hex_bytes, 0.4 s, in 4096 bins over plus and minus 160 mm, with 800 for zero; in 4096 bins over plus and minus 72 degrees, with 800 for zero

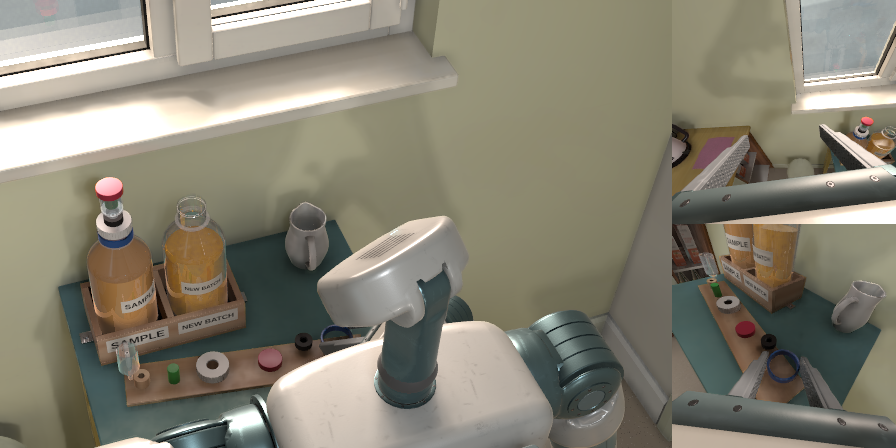R 74 1561 1232, -65 66 38, 50 0 86, 57. L -512 974 941, -43 59 69, 87 5 49, 128. Base. Camera 1598, 3 72 69, 100 -5 0

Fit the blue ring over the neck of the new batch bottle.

C0782763E81D7FE7E595D800800800800800800000800800800
